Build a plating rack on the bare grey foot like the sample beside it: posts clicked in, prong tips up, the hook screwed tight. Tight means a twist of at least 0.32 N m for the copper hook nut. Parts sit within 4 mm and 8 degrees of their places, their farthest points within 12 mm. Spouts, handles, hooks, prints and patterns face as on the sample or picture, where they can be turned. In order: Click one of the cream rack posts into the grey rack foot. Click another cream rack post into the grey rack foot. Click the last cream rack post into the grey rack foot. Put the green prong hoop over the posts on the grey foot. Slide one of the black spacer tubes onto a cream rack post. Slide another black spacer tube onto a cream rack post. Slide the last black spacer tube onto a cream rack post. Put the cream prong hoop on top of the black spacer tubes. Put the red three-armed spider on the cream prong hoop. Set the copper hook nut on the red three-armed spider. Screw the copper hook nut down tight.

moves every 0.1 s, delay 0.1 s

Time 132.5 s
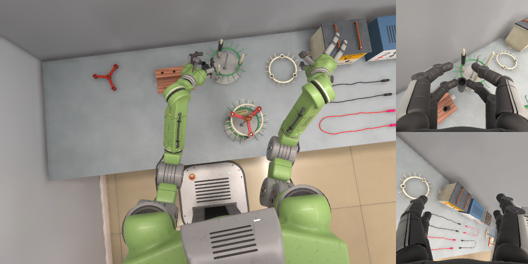C583 R601738345534562571553425540126t518426647i518574647m482574647r482426647e571765261 L501770351538559571588501452034t518525647i518475647m482485645r482515645e467768238

L529491504
L518498502500499500500
L507500500
L501499499
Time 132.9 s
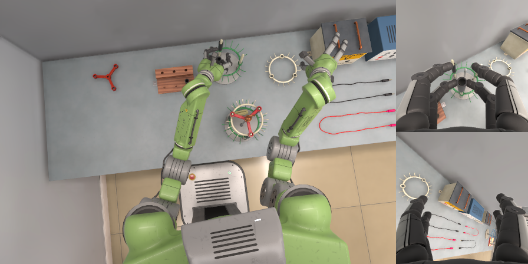C583 R602738345534562571553425540126t518426647i518574647m482574647r482426647e571765261 L514766354536559572589500455034t518525647i518475647m482485645r482515645e473765243

hold
hold
hold
hold
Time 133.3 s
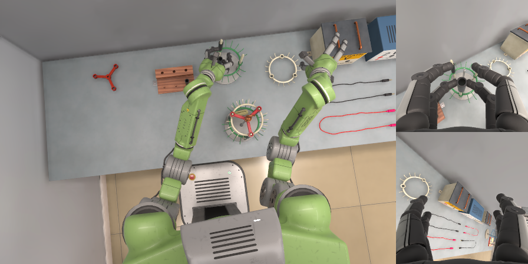C583 R601738345534562571553425540126t518426647i518574647m482574647r482426647e571765261 L515766354536559572590500455034t518525647i518475647m482485645r482515645e473765243

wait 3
L499504500500499500500
L499508501499499501500
L499511500
L499513500
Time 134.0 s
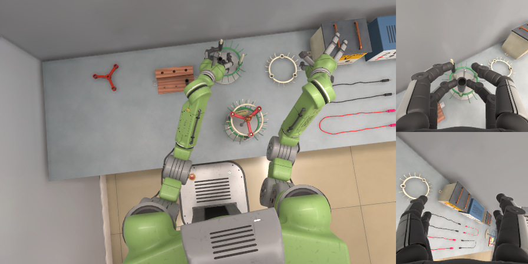C583 R601738345534562571553425540126t518426647i518574647m482574647r482426647e571765261 L515768354535560572590500456034t518525647i518475647m482485645r482515645e473765243

L499515499
L499514499
L499516498
L499520499
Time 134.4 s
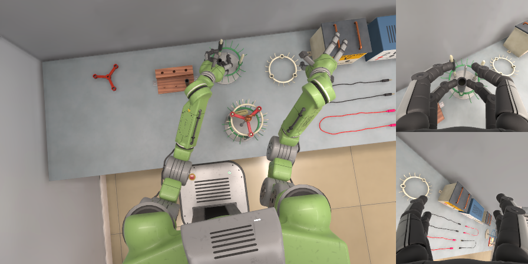C583 R602738345534562571553425540126t518426647i518574647m482574647r482426647e571765261 L515774355535560572590500456034t518525647i518475647m482485645r482515645e473767241

L499525499
L499530499
L499530498
L499527498
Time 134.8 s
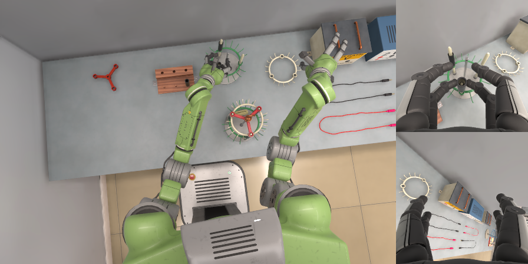C583 R602738345534562571553425540126t518426647i518574647m482574647r482426647e571765261 L515784355535560572590500456034t518525647i518475647m482485645r482515645e472770239

L499520499
L500512499
L500505499
hold
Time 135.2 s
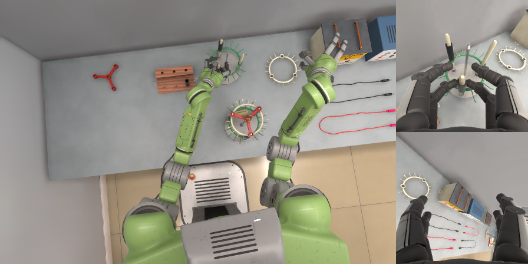C583 R602738345534562571553425540126t518426647i518574647m482574647r482426647e571765261 L515794355535560572590500456034t518525647i518475647m482485645r482515645e471773237

hold
Lm500489500r500511500
Lm500491498r500509498
hold
Lm500490500r500510500
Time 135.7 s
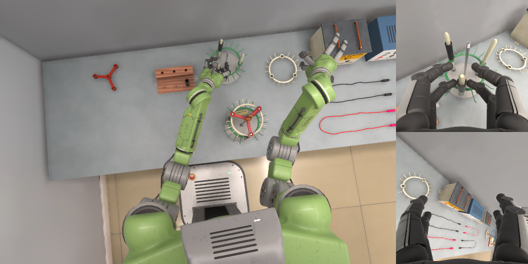C583 R602738345534562571553425540126t518426647i518574647m482574647r482426647e571765261 L515794355535560572590500456034t518525647i518475647m482480644r482520644e471773237

Lm500495502r500505502
Lm500497503r500503503
Lm500501502r500499502
Lr500498502
Lm500501501
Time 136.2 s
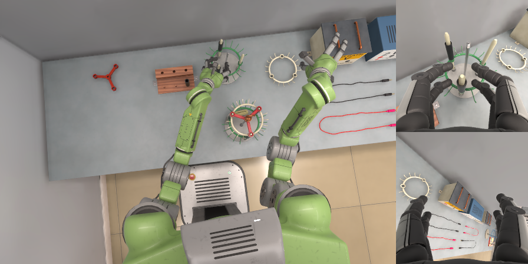C583 R602738345534562571553425540126t518426647i518574647m482574647r482426647e571765261 L515794355535560572590500456034t518525647i518475647m482473646r482527646e471773237

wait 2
L498495496m500502500r500499500
L497489493
L495480490
L493474487e498499495
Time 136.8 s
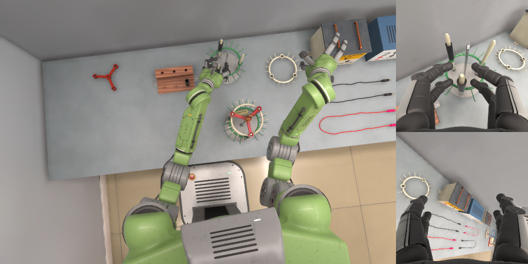C583 R602738345534562571553425540126t518426647i518574647m482574647r482426647e571765261 L514792354535560572590500456034t518525647i518475647m482474647r482526647e471773236

L491472485e497498494
L489476484e497498493
L483485486e494500491
L477496488e492504489
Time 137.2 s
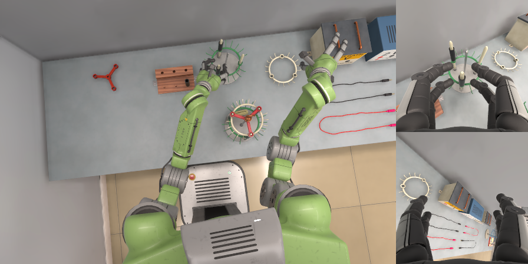C583 R602738345534562571553425540126t518426647i518574647m482574647r482426647e571765261 L511781348535560572590500456034t518525647i518475647m482475647r482525647e470772233

L468510490
L462520491501500499500
L460528492
L461532493
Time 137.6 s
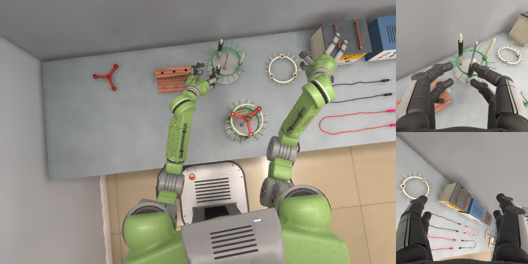C583 R602738345534562571553425540126t518426647i518574647m482574647r482426647e571765261 L499784344535559572590500456034t518525647i518475647m482475647r482525647e465775227

L463534494501499500500
L465536494
L470535493501500500500
L476532494501500500500
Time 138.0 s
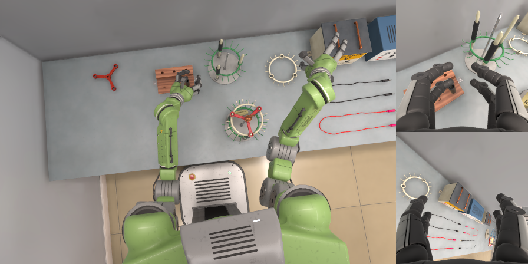C583 R601738345534562571553425540126t518426647i518574647m482574647r482426647e571765261 L483799341536558573590500457034t518525647i518475647m482475647r482525647e462779220

L484524496
L491515497
L496506498
hold
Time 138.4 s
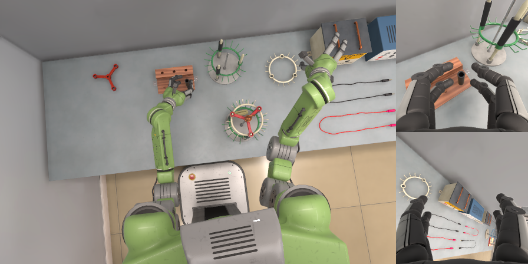C583 R601738345534562571553425540126t518426647i518574647m482574647r482426647e571765261 L476809340536558573590500456034t518525647i518475647m482475647r482525647e461781217

hold
hold
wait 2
L501499499
hold
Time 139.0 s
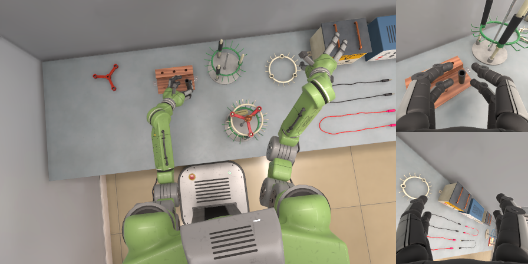C583 R601738345534562571553425540126t518426647i518574647m482574647r482426647e571765261 L475810340535558574590500457034t518525647i518475647m482475647r482525647e461781217

hold
hold
L501503503
L503507507
L505512511501500500500
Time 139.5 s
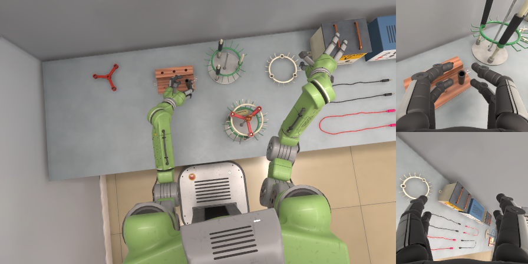C583 R601738344534562571553425540126t518426647i518574647m482574647r482426647e571765261 L476811341535558573590500457034t518525647i518475647m482475647r482525647e461781217

L506514514
L506513512
L504509508
L502505503
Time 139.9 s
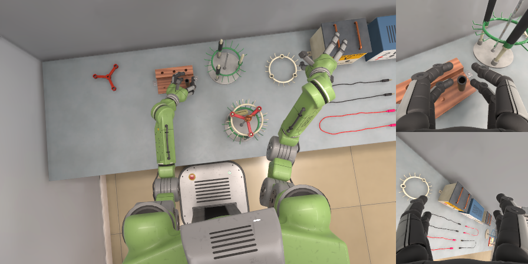C583 R601738345534562571553425540126t518426647i518574647m482574647r482426647e571765261 L479817346536557574590500456034t518525647i518475647m482475647r482525647e461782222

hold
hold
hold
Lm500509500r500491500
Lm500518495r500482495
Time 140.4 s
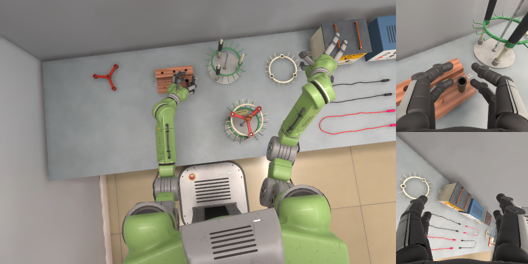C583 R601738344534562571553425540126t518426647i518574647m482574647r482426647e571765261 L479817347535557574590500457034t518525647i518475647m482475647r482525647e461782223

Lm500518494r500481494
Lm500518493r500482493
Lm500518492r500482492
hold
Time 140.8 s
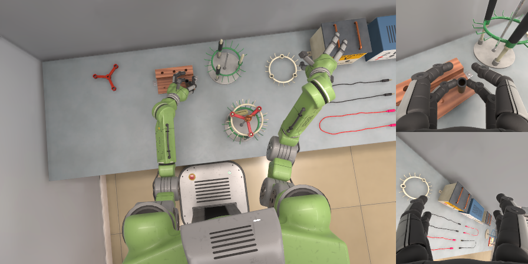C583 R601738345534562571553425540126t518426647i518574647m482574647r482426647e571765261 L479817347535557574590500457034t518525647i518475647m482485645r482516645e461782223

hold
hold
hold
L499493499
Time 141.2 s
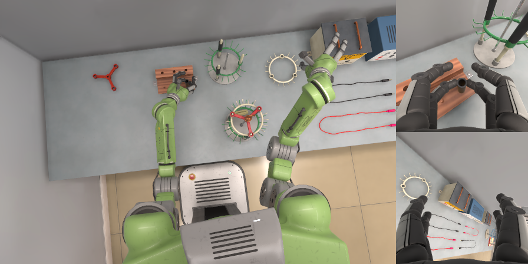C583 R601738345534562571553425540126t518426647i518574647m482574647r482426647e571765261 L479817347535557574590500457034t518525647i518475647m482485644r482515645e461782223

L499484499
L500474499
L502466500
L508458504
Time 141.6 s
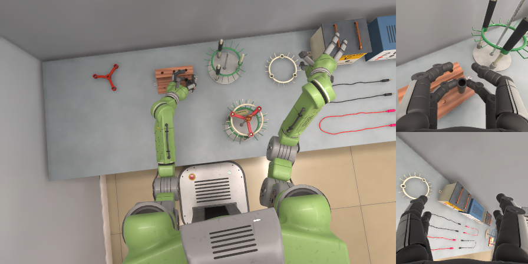C583 R601738345534562571553425540126t518426647i518574647m482574647r482426647e571765261 L479810347535557574590500457034t518525647i518475647m482485644r482515645e461781223

L515452508
L522452512
L528454513500501499500
L533457514
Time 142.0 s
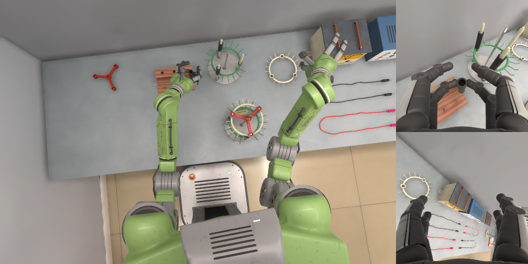C583 R601738345534562571553425540126t518426647i518574647m482574647r482426647e571765261 L486791351535557574590500457034t518525647i518475647m482485644r482515645e462776229

L536459514
L539462514
L541465513
L544469512
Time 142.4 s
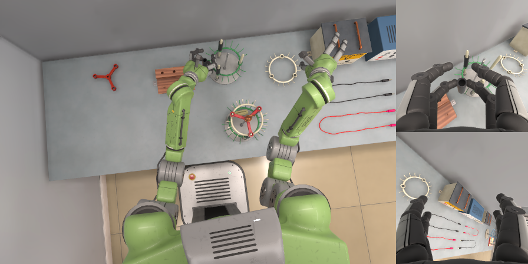C583 R601738345534562571553425540126t518426647i518574647m482574647r482426647e571765261 L502774357536557574590500456034t518525647i518475647m482485644r482515645e467769239

Re500500500 L546473512e521485525
L549479511e524485523
L551484510e525484519
L549493508e524486515
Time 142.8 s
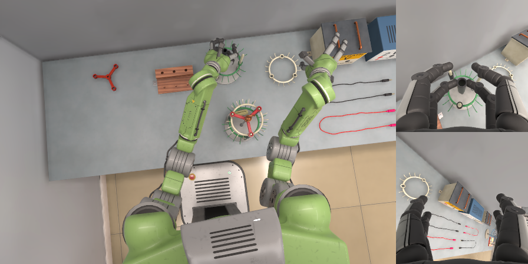C583 R601738345534562571553425540126t518426647i518574647m482574647r482426647e571765260 L523764363536557574590500456034t518525647i518475647m482485644r482515645e476762250

L544500505e522490511
L531506502e516496507
L518506501
L507504499
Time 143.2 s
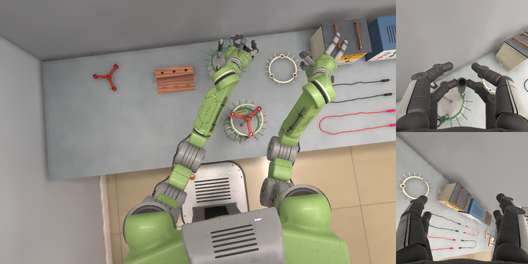C583 R602739345534562571553425540126t518426647i518574647m482574647r482426647e571765261 L539765365536557574590500456034t518525647i518475647m482485644r482515645e485758254

L501501499
hold
hold
hold
hold
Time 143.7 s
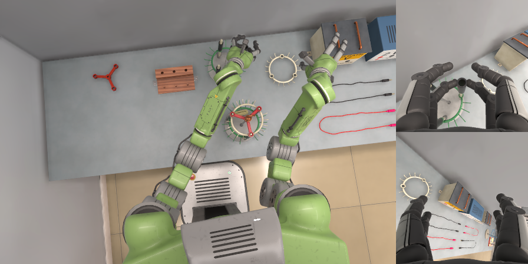C583 R601738345534562571553425540126t518426647i518574647m482574647r482426647e571765261 L541765366536557574590500456034t518525647i518475647m482485644r482515645e486758255

L498499498
hold
hold
hold
L500503500
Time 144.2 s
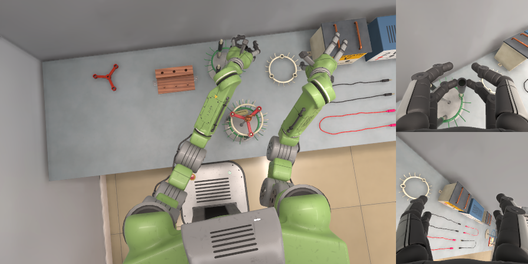C583 R602738345534562571553425540126t518426647i518574647m482574647r482426647e571765261 L540765365536557574590500456034t518525647i518475647m482485644r482515645e486758255

L501508502499500501500
L500511501
L500512500
L499514499
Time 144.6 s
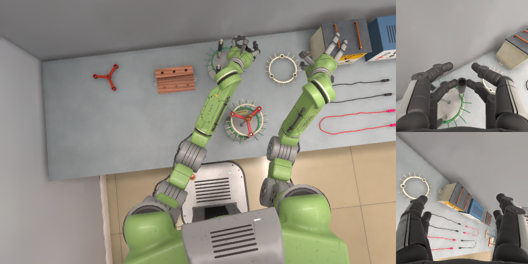C583 R602738345534562571553425540126t518426647i518574647m482574647r482426647e571765261 L541769366536558573590500456034t518525647i518475647m482485644r482515645e486758255

L499514499
L499516499
L499520499
L499525498
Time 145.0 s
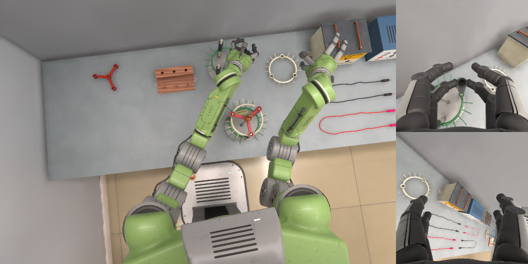C583 R602738345534562571553425540126t518426647i518574647m482574647r482426647e571765261 L541776367536558573590500456034t518525647i518475647m482485644r482515645e485761254

L499530498
L499531499
L499527499
L499520499
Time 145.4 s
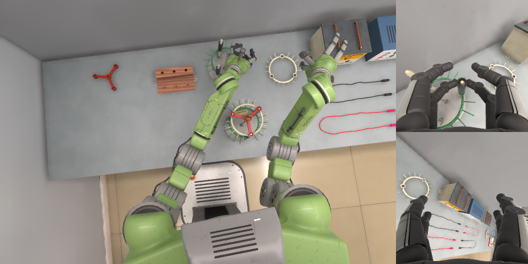C583 R602738345534562571553425540126t518426647i518574647m482574647r482426647e571765261 L541789367536558573590500456034t518525647i518475647m482485644r482515645e485764252

L499513498
hold
L499501498
L499499499
